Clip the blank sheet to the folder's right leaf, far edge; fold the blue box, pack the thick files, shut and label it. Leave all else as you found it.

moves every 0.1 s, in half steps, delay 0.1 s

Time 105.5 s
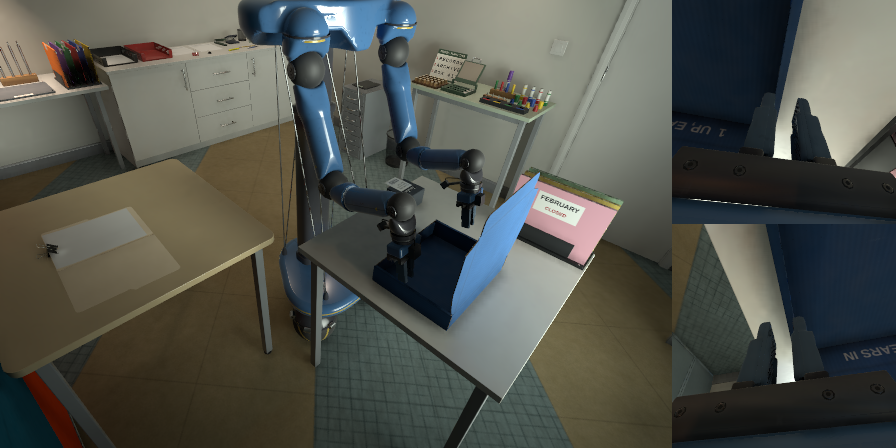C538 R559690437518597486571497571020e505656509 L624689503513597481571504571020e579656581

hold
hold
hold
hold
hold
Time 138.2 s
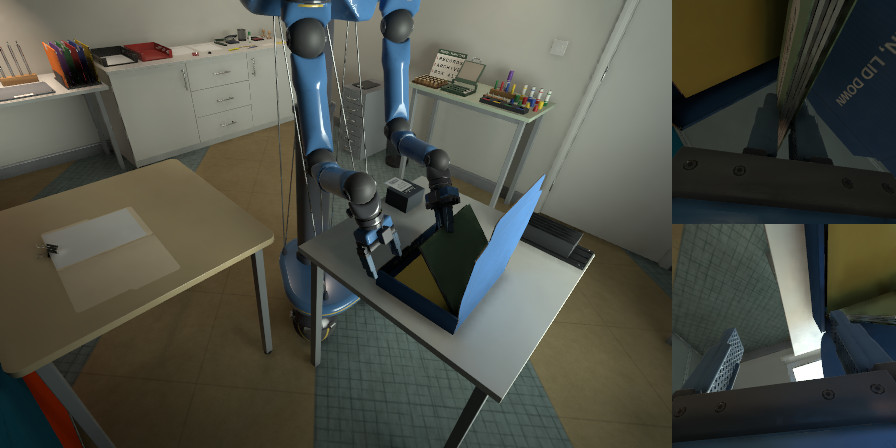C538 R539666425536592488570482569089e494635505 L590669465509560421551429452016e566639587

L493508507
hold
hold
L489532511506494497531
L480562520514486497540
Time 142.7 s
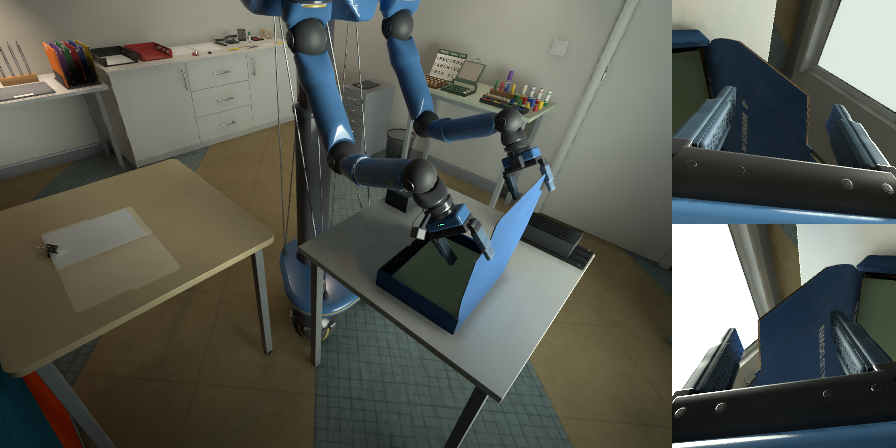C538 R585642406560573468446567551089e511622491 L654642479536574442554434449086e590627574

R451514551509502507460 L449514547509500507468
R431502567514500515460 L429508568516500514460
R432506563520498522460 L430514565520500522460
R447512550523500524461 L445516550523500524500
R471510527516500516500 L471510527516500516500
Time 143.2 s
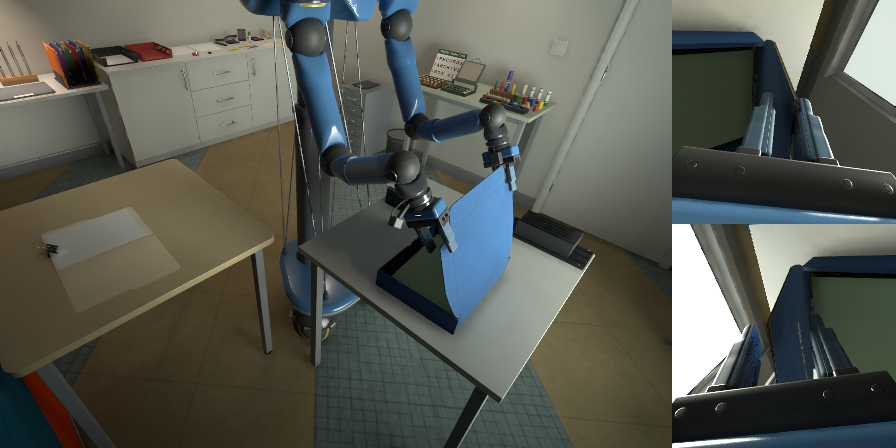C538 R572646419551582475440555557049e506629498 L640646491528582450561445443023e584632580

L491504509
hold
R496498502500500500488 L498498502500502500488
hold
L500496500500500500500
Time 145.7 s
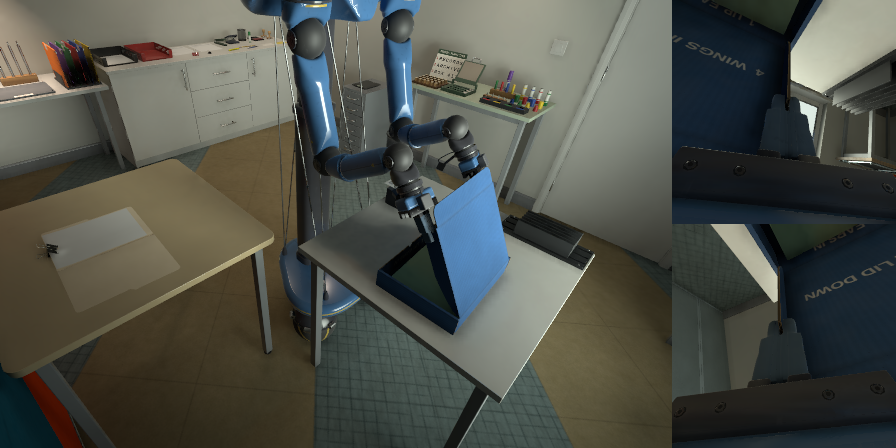C538 R568652435545575452582487556002e500640519 L624653494551575458552512585002e570638586

R463550534476494480500 L463548536481506476500
R467552532476494482500 L467550534484506478500
R469554529478492484500 L471552531486506477500
R473556527478492486500 L473554529486506477500
R474556525479494488500 L477556527488506479500
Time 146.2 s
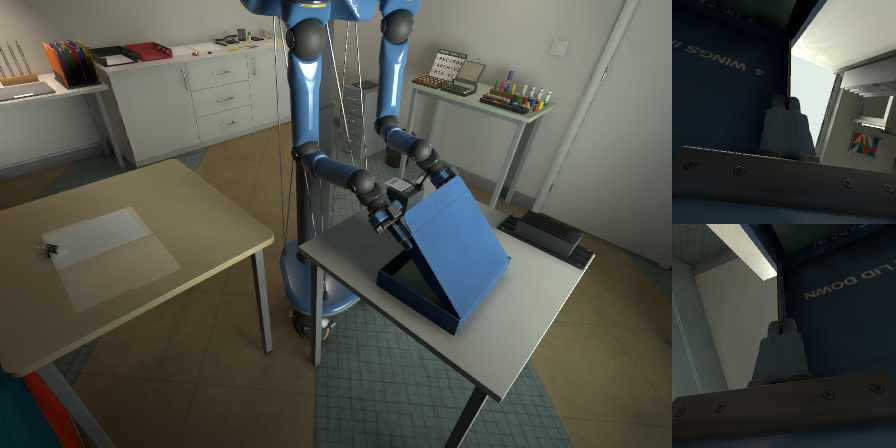C538 R559666443561548437576487564002e480645545 L615666503566548443560513579002e560645612

R480552520481494490500 L480552522490506481500
R484548516483494492500 L484548518494506483500
R487540511485494495500 L487540513497504486500
R491534509488494499500 L491534511499504490500
R493532507490494499500 L493532509499504490500
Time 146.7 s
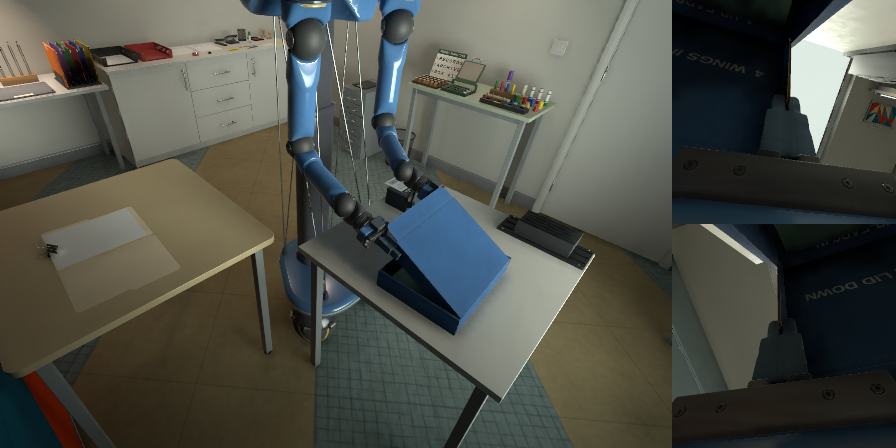C538 R554678447569527432572492569002e475644554 L611678508572527435565508575002e558645623

R493532507490496499500 L493532509499504492500
R493530507490496499500 L493530509501504492500
R494522505 L495522507502502496500
R498512502500498504500
R498508502502500504500
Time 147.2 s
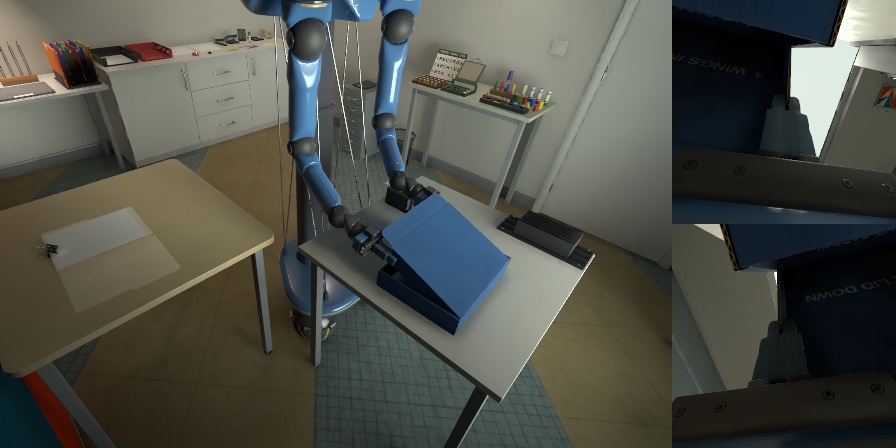C538 R552683448571517432570497572002e475644554 L610683509572517433568503574002e558645623

hold
hold
L498508502504500504518
hold
hold
hold
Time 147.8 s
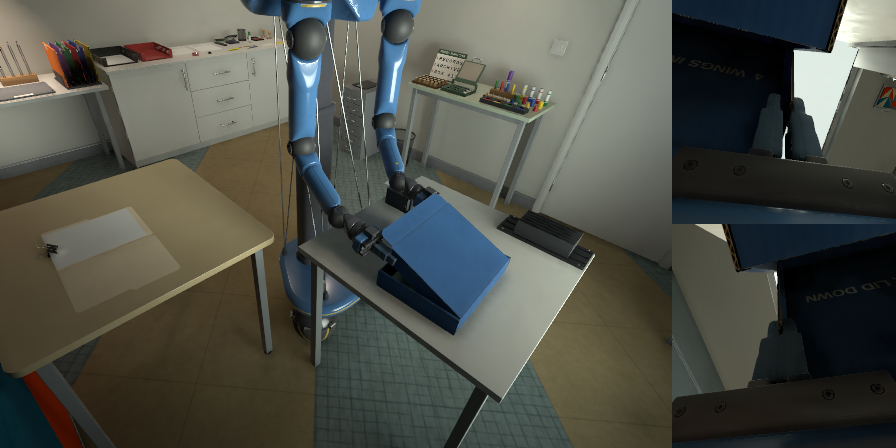C538 R552683448571517432569497572002e475644554 L610684509572517433568503574011e558645623

L500500502502500504500
L489496513513500507500
L475492527527500511497
L477490532536500518500
L489494531541500526500
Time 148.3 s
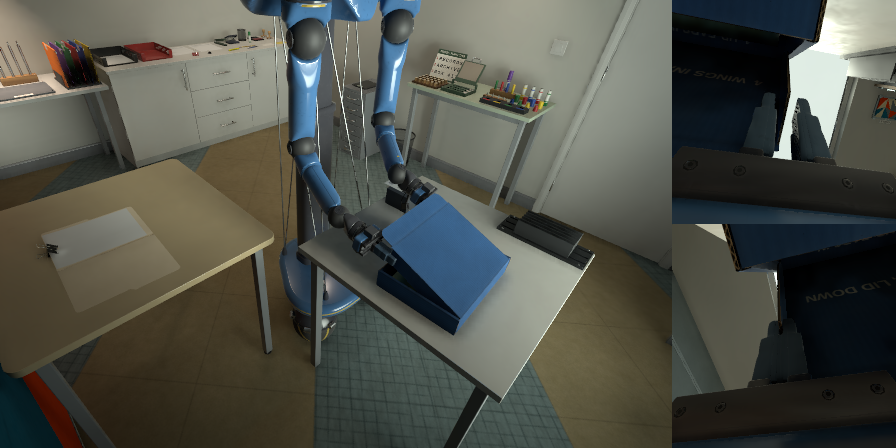C538 R552683448571517432569497572002e475644554 L606683513570532437568497574020e557645627

L501492530539500532500
L514480535533500543492
L517458532519500548483
L506426517505502546500
L486404497496502541500
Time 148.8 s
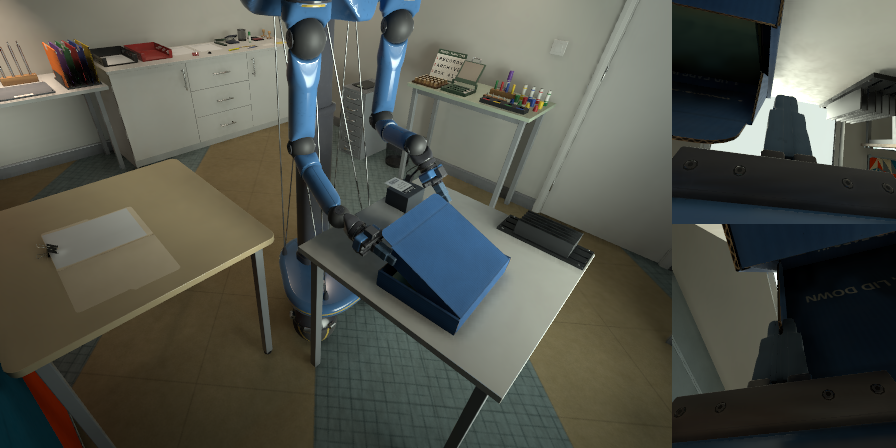C538 R552683448571517432569497572002e475644554 L609675522549571450569504572000e556644628

L461410470497502532500
L440426448503502526500
L429446431506502521500
L423464419508502517500
L427484411507502513500
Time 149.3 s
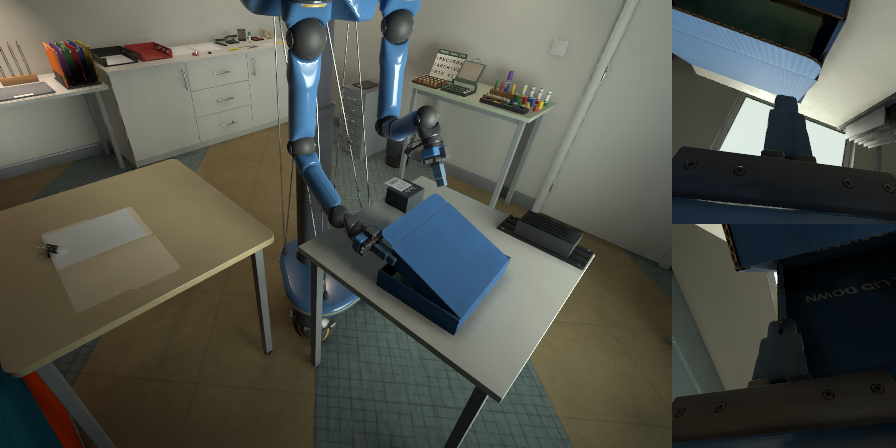C538 R552683448571518432569497572002e475644554 L594655510528582449567521571000e560645611

L432498406507502509500
L436508408505502508500
L441514418505502506500
L450524441505502506500
L461536468502502504500
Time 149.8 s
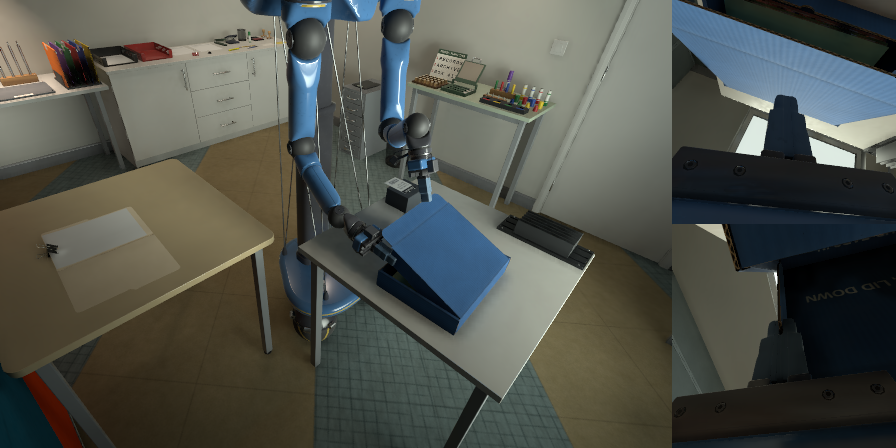C538 R552683448571518432569497572002e475644554 L577656486520587454567522571000e561639587

L470546497500502504500
L479544512
L489526511
L496506504500500500500
hold
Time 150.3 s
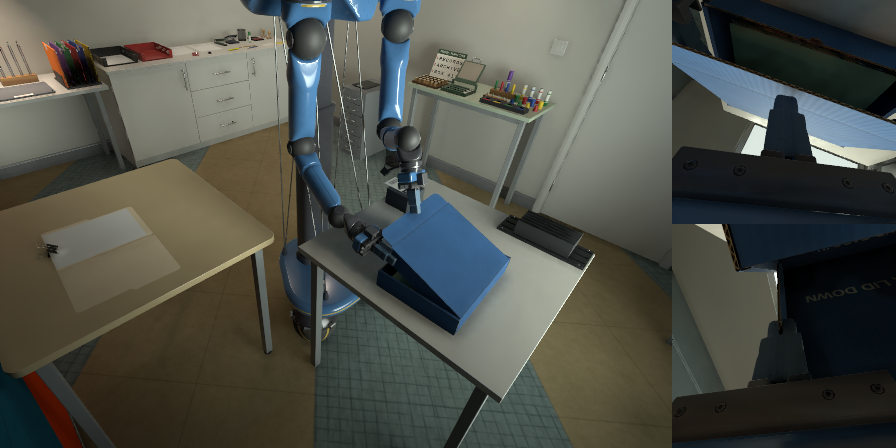C538 R552683448571518432569497572002e475644554 L571666486518588455567523571000e559640588

hold
R498506502504500502518
hold
L500500500
hold
hold
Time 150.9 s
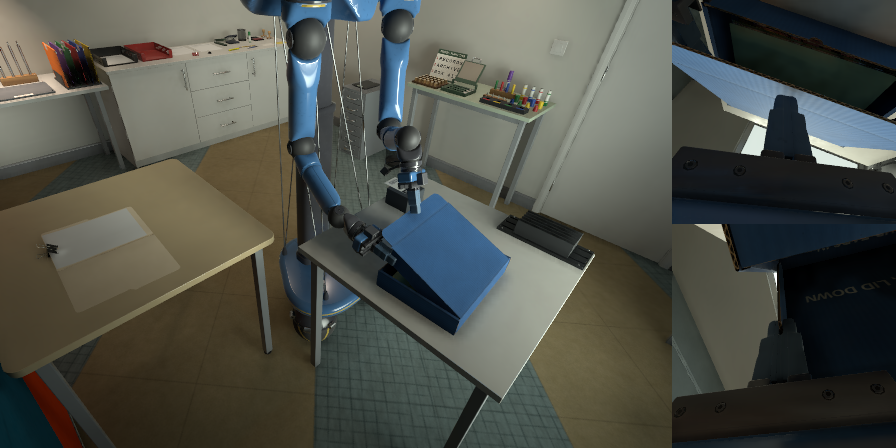C538 R552683448571518432569497572004e475644554 L571666486518588455567523571000e559640588

hold
R500500502500500504500
R495498509503500510500
R487496515506500516500
R484494516506500519500
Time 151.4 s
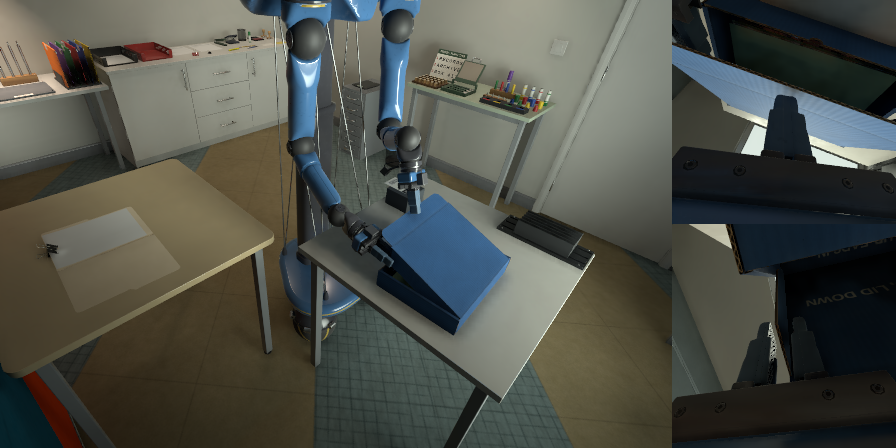C538 R551684449570522432570498572020e475644555 L571666486518588455567523571000e559640588

R484494516508498519496
R483496510512498521500
R482498500517500524500
R481498494519502526500
R481498492519502528500
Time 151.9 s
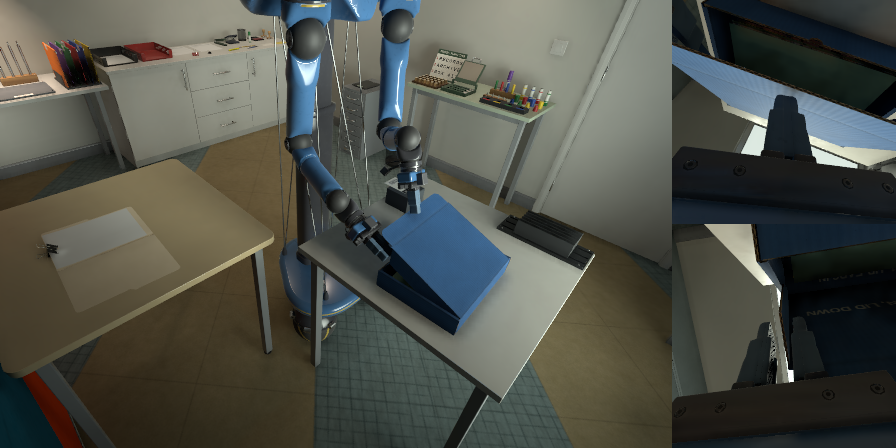C538 R547683452566540436568504573020e473643559 L571666486518588455567523571000e559640588

R478500478531500527492
R474502462547500525500
R481504454559500522494 L500504500
R497512448566496515500 L498512500502500502500
R519516448564492514500 L492526505
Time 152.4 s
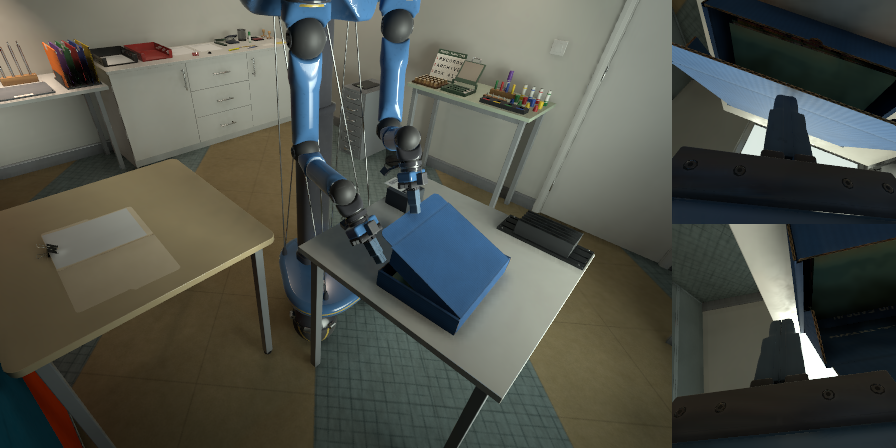C538 R541683445550576459568494573000e481645543 L571666486518587455567523571000e559640588

R539518454554490515500 L487544511504502504500
R554520462542492514500 L486558518505502506500
R565520469529492511500 L486562518505502506500
R564518479521492510500 L486562516505502506500
R555518488515496507500 L483558514505502506500
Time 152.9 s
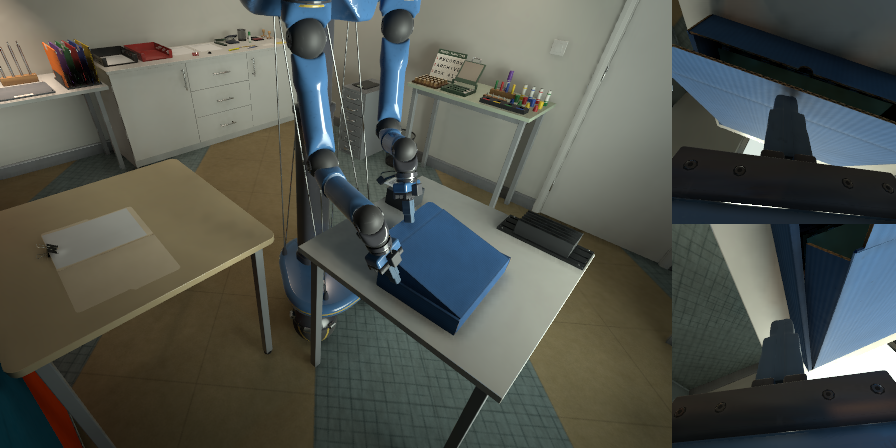C538 R552689432541591502565469569000e497635505 L567678489514590458567523571000e558641592

R542520494508498503500 L479556512507502505500
R530520499 L475552511507502505500
R521522504 L477548508507502507500
R514528503500500500500 L483544508509502509500
R508532501 L490538503509504511500
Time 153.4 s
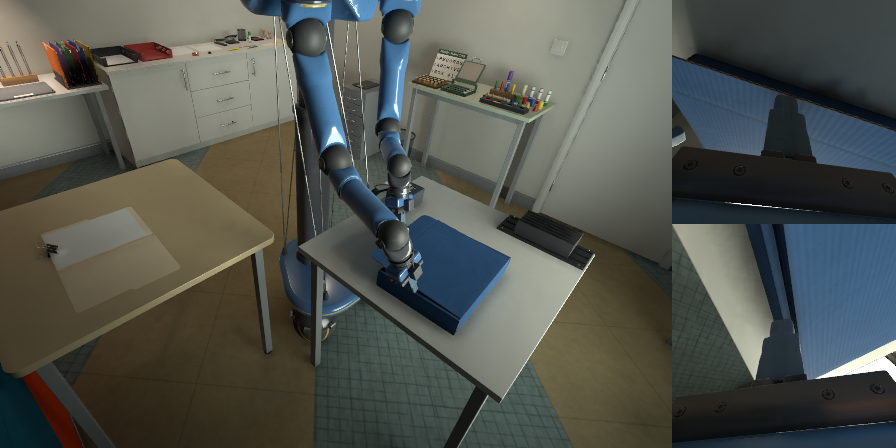C538 R563695431538592510565466568000e505627496 L562694492508593463567522571000e558641593

R504534500 L496536500511504513500
R500532500 L500538500514504515500
R500534500 L502546498516506514500
L502554500516504514500
L498558502516504514500
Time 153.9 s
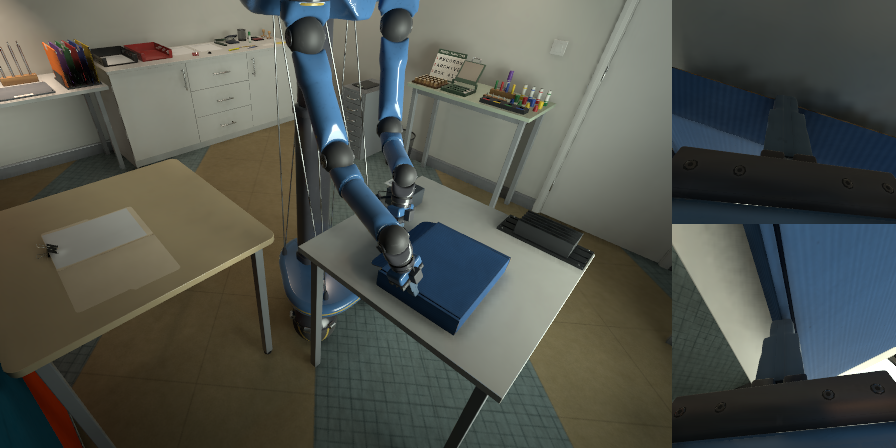C538 R564698431539592510564466568000e507625493 L561701492498596471567523571000e560639587

L498548504
L498536504509500505500
hold
hold
hold
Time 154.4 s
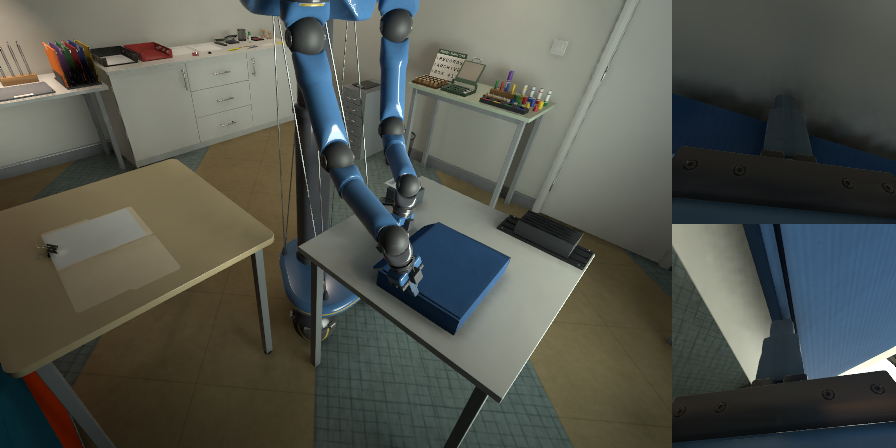C538 R564698431539592511564465568000e507625493 L560710493490597479567522571000e561638583

L514488480493498495500
L523472471489496487500
L529456465486494485500
L531448465484494486500
L536448458480494482500
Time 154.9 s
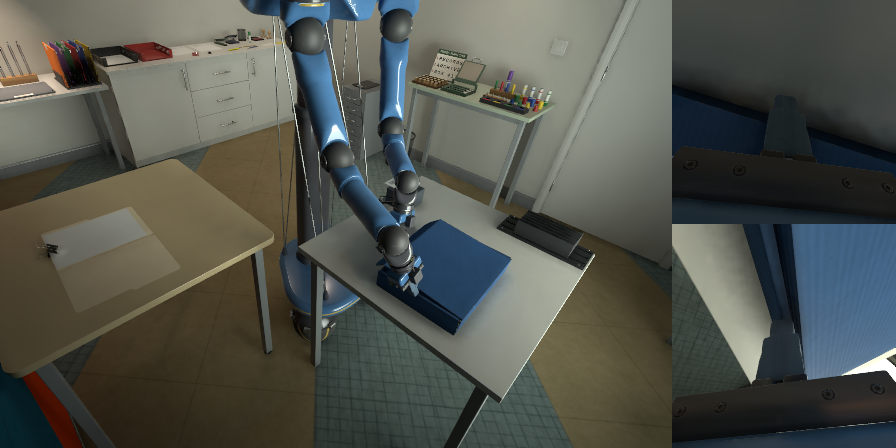C538 R564698431539591510564465568000e507625493 L563705491497596473567522571000e560638585

L543454451477492476500
L552472442471490469500
L552490442468490467500
L527498467486496485500
L501500492505502506500
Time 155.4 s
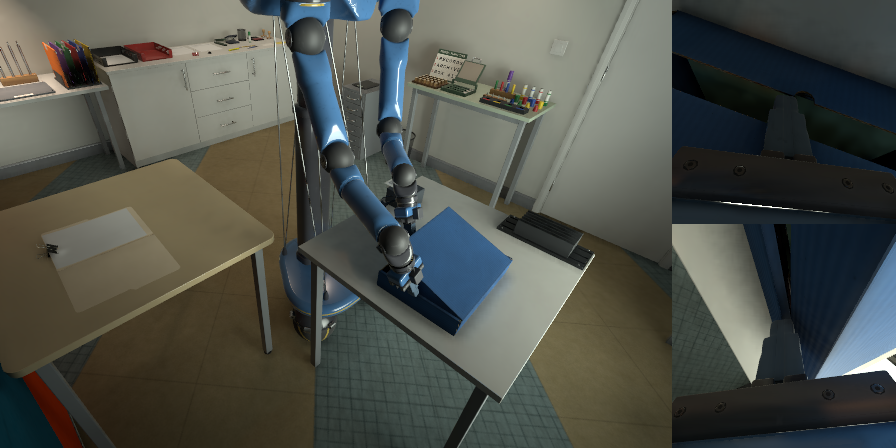C538 R565698431539592510564465568000e507625493 L572695482519588455566522571000e559639587

L498500496507504509500
hold
hold
R497492492493500507500 L505502489502500500500
R494448484487502509500 L505502491502500502500
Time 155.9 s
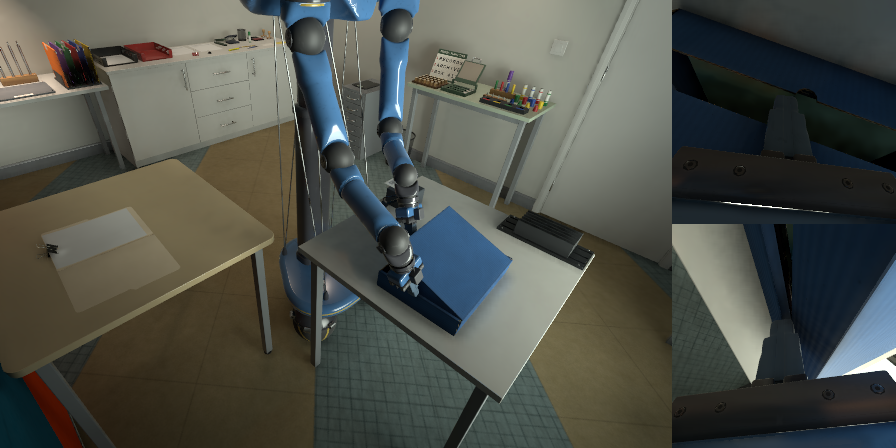C538 R565698431539592510564465568000e507625493 L573695481518588455567523571000e560639586

R502408480485502508500 L505498493502502502500
R509398489488502505500 L502494498502502502500
R526404503492502499500 L500494500502502504500
R544422518494502497500 L500496500505502506500
R560462538 L500498500507502507500
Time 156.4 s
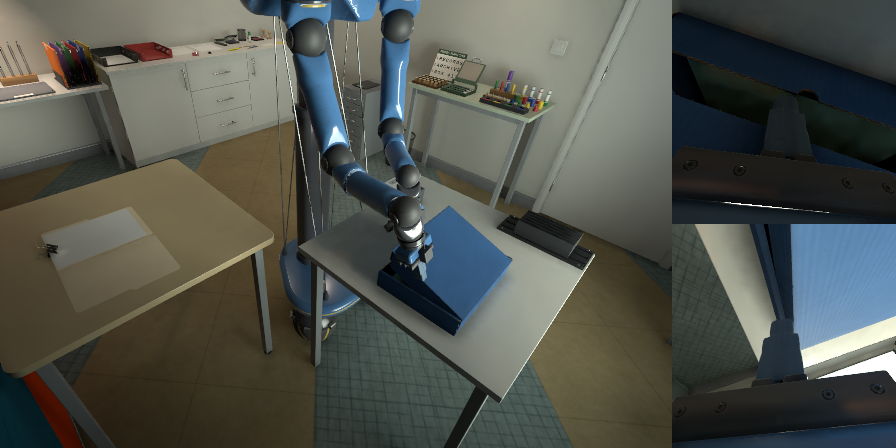C538 R567676428534594500567475570000e507628497 L572695481514590458567522570000e560639585

R568502553498500498500 L500500500507502509500
R555540551 L498502502507502507500
R536566539500500498500 L498502504507502507500
R515572525 L496502504507502509500
R499568514 L495500507507502507500
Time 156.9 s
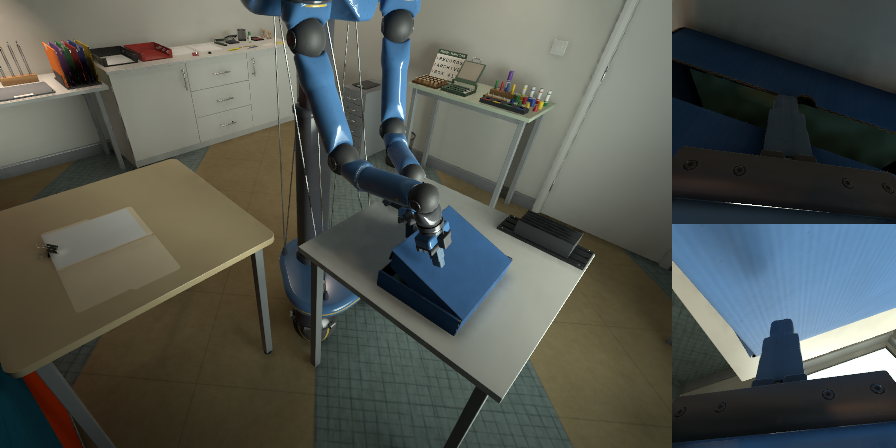C538 R581679440536593498567476570000e512630504 L571696482506593464567523570000e561637583

R495558509 L487498513506502503500
R493560511 L481484514
R493560509 L472462521496498498500
R498550504 L461444532493498495500
R502530498 L462432538491498491500
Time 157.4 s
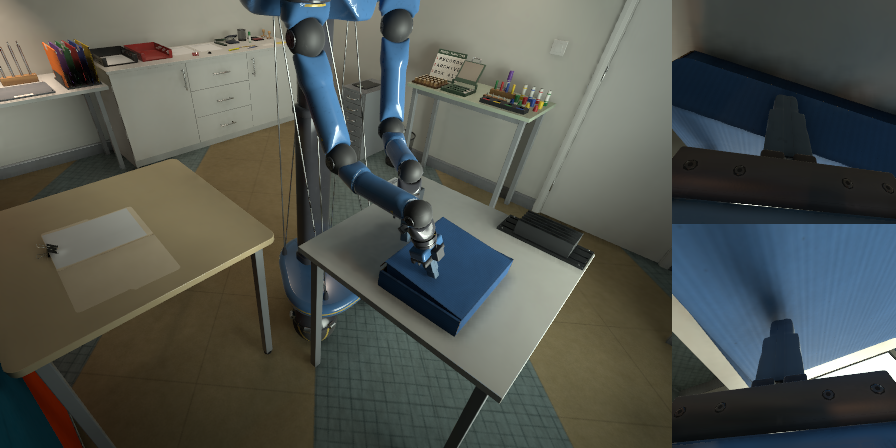C538 R580693443536593498567476570000e510632506 L566693487503594467567522571000e560639586

R500522500 L469422531489496489500
R500516500 L484450516493496493500
L496486502
hold
L504502496
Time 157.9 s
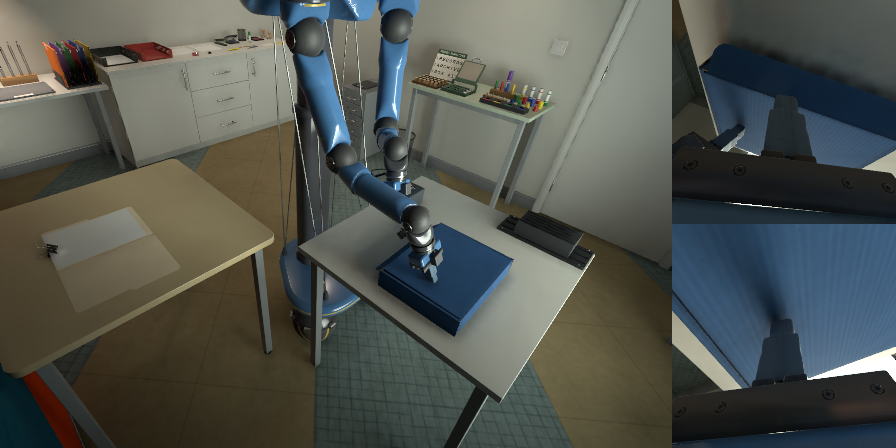C538 R581696443536593497567476570000e511631506 L559679494510592461567523571000e557642594

hold
hold
L502502496
hold
hold
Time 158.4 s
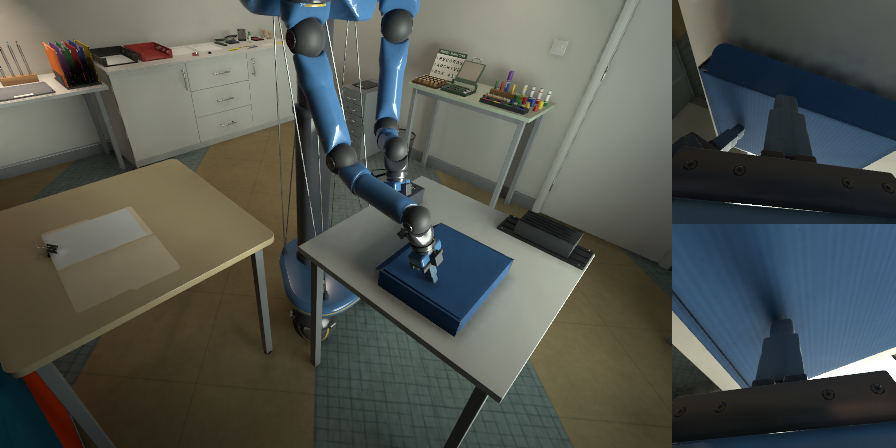C538 R581696443536593498567476570000e511631506 L559679494510592461567522571000e557642594

hold
R498486496 L506542497507504507500
R491460491502502500500 L508578497511506513500
R469458475508502497500 L506576499511506513500
R442476466512500497500 L502560502509504511500
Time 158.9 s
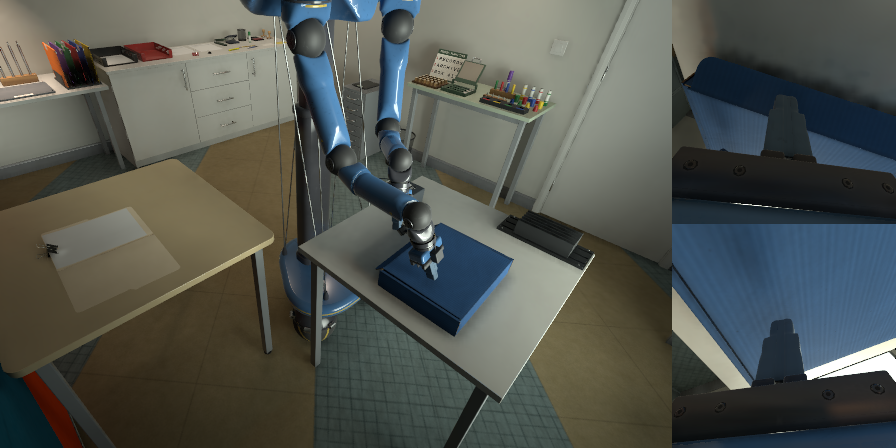C538 R579691441536593499567475569000e510632506 L560690493503594466568523570000e558641593

R427488459512498497500 L500552502509504509500
R429496459512496499500 L500550500509502507500
R457514470510498499500 L502548498509502509500
R486530481506500499500 L504546498509504511500
R503538490 L506536495507504507500
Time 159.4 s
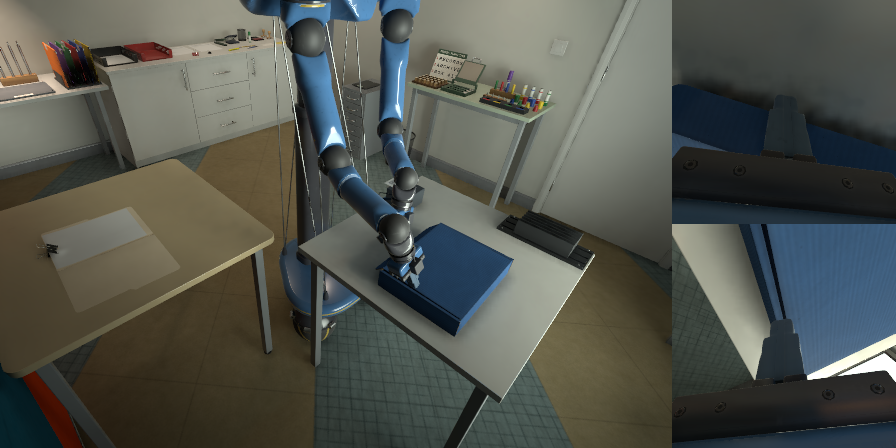C538 R564691432538592509566466567000e505629498 L561705493494597475568522570000e560639588

R508540497 L506526497505502506500
R506540501 L504516498504500504500
R500534500 L504510498502500502500
R500532502
hold
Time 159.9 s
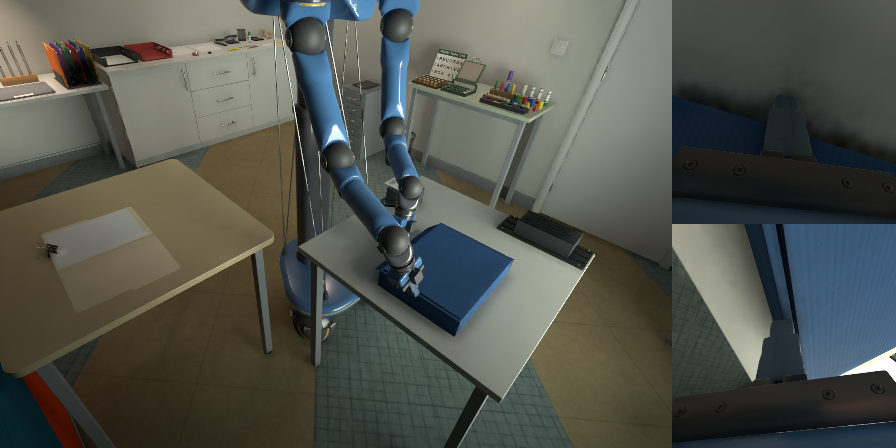C538 R565698431539592509565465567000e507625493 L562710493489597479568523570000e561637582

R500532502
hold
hold
hold
L501504494
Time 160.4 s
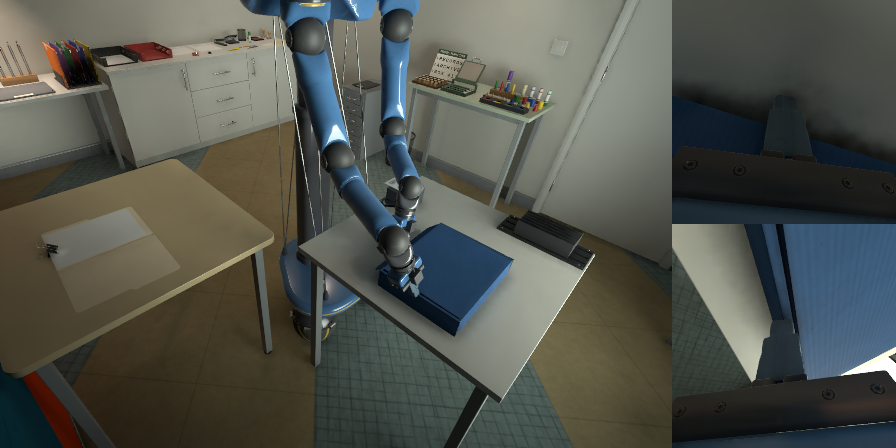C538 R565698431539591510565465567000e507625493 L562710493489597479568523570000e561637582

L501506492
hold
hold
hold
L513500487498498496500
L522494478493498493500
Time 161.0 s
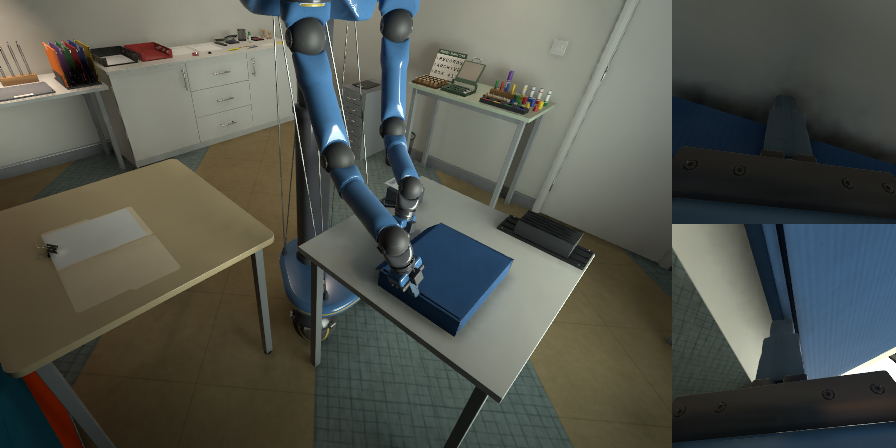C538 R565698431539591510565465567000e507625493 L562711492489597479568523570000e561637582

L522482476491498491500
L520470478491496489500
L520460478491496489500
L522456476489496489500
L527458467484494484500
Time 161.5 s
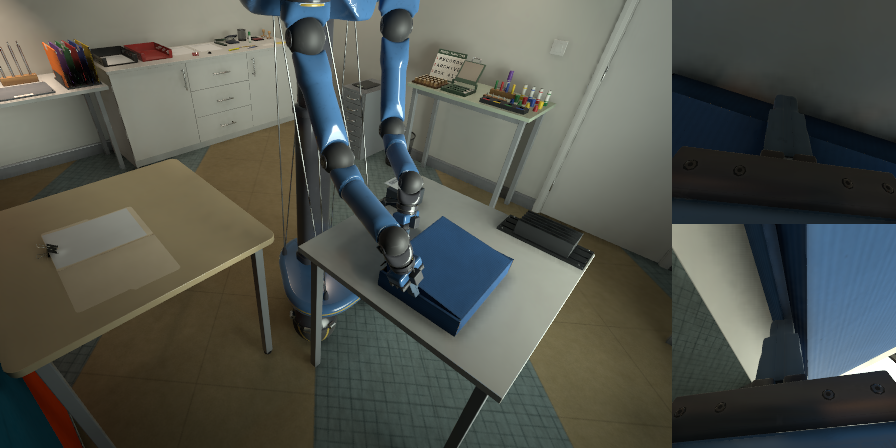C538 R565698431539591510565465567000e507625493 L566704488499596471568522570000e561638583

L536464460480492478500
L545480451473492473500
L545494451473492473500
L523502473489496489500
L501506494507502507500
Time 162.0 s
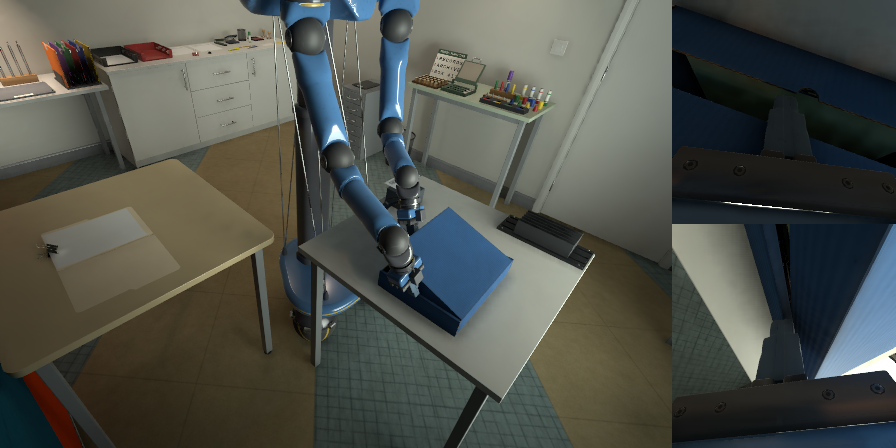C538 R565698431539591510565465567000e507625493 L575695479521586453568522570000e560639585

L496506498
L500504496504502504500
hold
hold
R497490492493500507500
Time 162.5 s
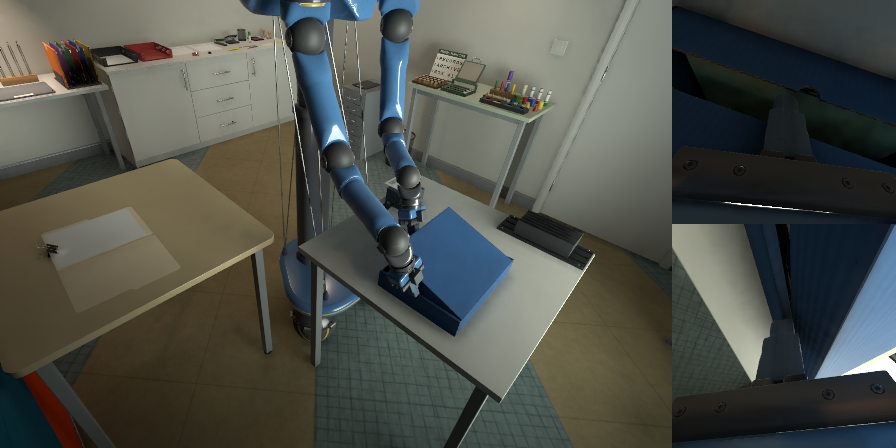C538 R565698431539591510565465567000e507625493 L574696480517588455568522570000e560638584

R496446484487500509500 L503506494502500502500
R504408481485502508500 L502502496502500504500
R511396489488502505500 L498498500502500504500
R526404503492502501500 L496496502505500506500
R544422518494502497500 L496498502505502506500
